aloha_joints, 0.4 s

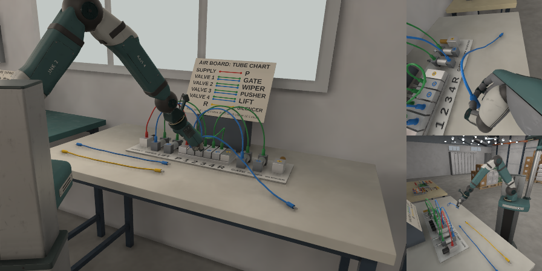R joints 58 27 115 6 91, 397 -469 124, 75 -5 -66, -51 -69 -52, 1, tips 18 35 105, 18 58 107, 7 45 63. Torso joints 648. Base. Camera -711 -360 502, 95 -13 -29, -12 -99 4
[1.006, 0.469, 1.999, 0.102, 1.594, 0.01, 0.018, 0.035, 0.105, 0.018, 0.058, 0.107, 0.007, 0.045, 0.063, 0.648, 0.000, 0.000, 0.000]

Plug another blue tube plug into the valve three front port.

[0.937, 0.603, 2.054, -0.528, 1.379, 0.00, 0.020, 0.051, 0.097, 0.022, 0.042, 0.097, 0.007, 0.045, 0.063, 0.648, 0.000, 0.000, -0.001]
